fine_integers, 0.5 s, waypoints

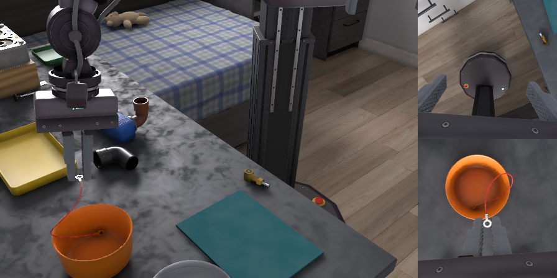R 598 -491 140, 20 -9 -97, 25 -96 14, 11. L 443 15 327, 0 0 -100, 0 -100 0, 110. Camera 1155 -351 564, -82 8 -56, 10 99 0
59782,-49140,13997,29822,4015,2911,1134,44331,1465,32708,-31390,-3,26,11000

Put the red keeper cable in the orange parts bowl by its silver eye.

61638,-48117,7170,25811,15451,1424,684,44336,1485,32724,-31401,-6,15,11000
